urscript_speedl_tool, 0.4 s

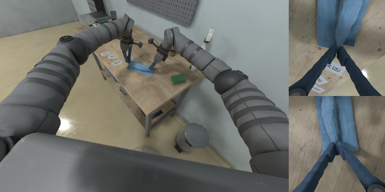R 51 460 580, -35 91 21, 43 -4 90, 1. L -128 462 667, -10 99 10, -43 5 -90, 1. Camera 1416, 0 82 58, 100 0 0

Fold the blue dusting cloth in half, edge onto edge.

speedl(in_tool([-0.035, -0.057, 0.062, 0.04, 0.00, 0.09]), a=5) # right
rq_move(255) # right
speedl(in_tool([0.019, 0.047, 0.072, -0.08, 0.00, 0.06]), a=5) # left
rq_move(254) # left
